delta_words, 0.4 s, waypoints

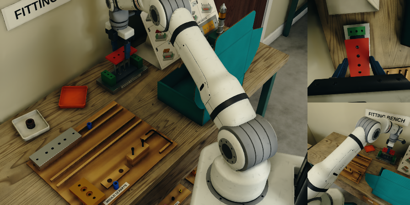R -126 932 1228, 0 100 0, 73 0 -68, 58. Base. Camera 1913, 0 70 71, 100 0 0

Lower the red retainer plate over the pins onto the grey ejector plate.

R down 4 close 10 B500500499
